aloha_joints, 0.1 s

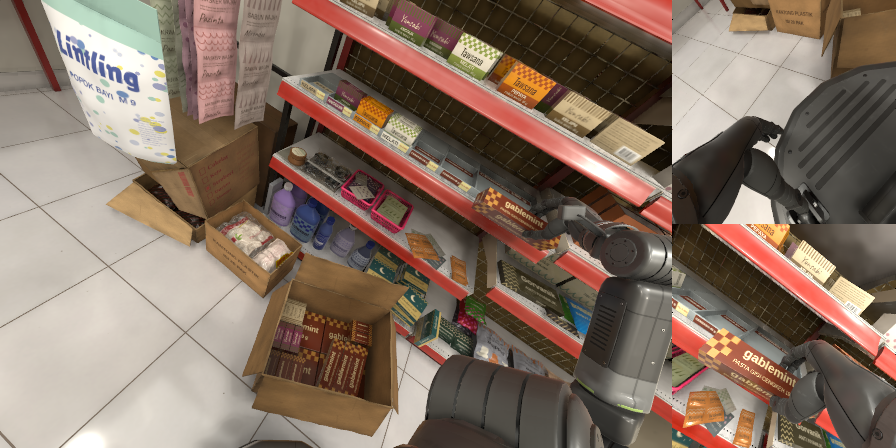R joints -28 33 111 120 51 -76 24, 157 -726 816, 22 -44 -87, 29 -82 49, 38, tips 15 22 124, 23 75 125, 6 75 125, -10 43 56, -22 42 51. L joints -26 14 -14 122 10 -47 2, 170 131 305, -35 -13 -93, -91 28 30, 96, tips 15 12 123, 21 -106 124, 4 -106 125, -13 -107 122, -28 -104 102. Torso joints 26. Base. Head -48 29. Camera 286 -70 1048, 30 -65 -70, -66 -67 34
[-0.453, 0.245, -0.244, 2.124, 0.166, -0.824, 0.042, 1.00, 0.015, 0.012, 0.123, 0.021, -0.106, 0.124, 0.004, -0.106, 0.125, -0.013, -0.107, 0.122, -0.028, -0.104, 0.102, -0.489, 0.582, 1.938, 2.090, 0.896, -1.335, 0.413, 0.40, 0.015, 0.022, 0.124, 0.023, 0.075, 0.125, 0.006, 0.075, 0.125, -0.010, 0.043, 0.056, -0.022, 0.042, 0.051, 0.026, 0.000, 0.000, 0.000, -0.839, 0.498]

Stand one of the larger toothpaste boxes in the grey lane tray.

[-0.453, 0.245, -0.244, 2.122, 0.167, -0.823, 0.042, 1.00, 0.015, 0.012, 0.123, 0.021, -0.106, 0.124, 0.004, -0.106, 0.125, -0.013, -0.107, 0.122, -0.028, -0.104, 0.102, -0.510, 0.657, 1.955, 2.038, 0.827, -1.362, 0.487, 0.24, 0.019, 0.060, 0.109, 0.021, 0.054, 0.120, 0.006, 0.055, 0.118, -0.011, 0.042, 0.056, -0.021, 0.042, 0.051, 0.026, 0.000, 0.000, 0.000, -0.839, 0.498]
